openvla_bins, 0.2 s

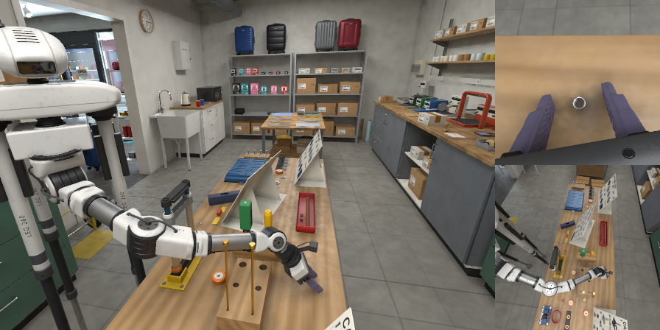R 225 384 849, 66 70 27, 4 33 -94, 52. Base. Camera 685, -3 -94 -35

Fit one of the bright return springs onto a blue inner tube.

128 129 128 128 128 128 121 128 128 128
